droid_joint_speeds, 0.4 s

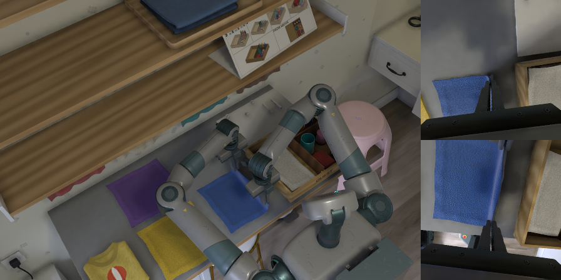R joints 115 16 -95 126 -67 82 -74, 389 -22 50, -1 -8 -100, 0 -100 8, 4. L joints 102 15 -87 92 -78 90 -102, 592 -25 50, 0 -8 -100, 0 -100 8, 4. Torso joints 548. Base. Camera -320 573 1588, 55 -30 -78, -57 -82 -8

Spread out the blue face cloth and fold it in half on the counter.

[0.09, -0.27, 0.01, -0.28, 0.15, 0.12, -0.03, 1.00, -0.01, 0.25, 0.10, 0.12, 0.07, -0.03, -0.09, 1.00, -0.001, 0.000, 0.000, 0.000]
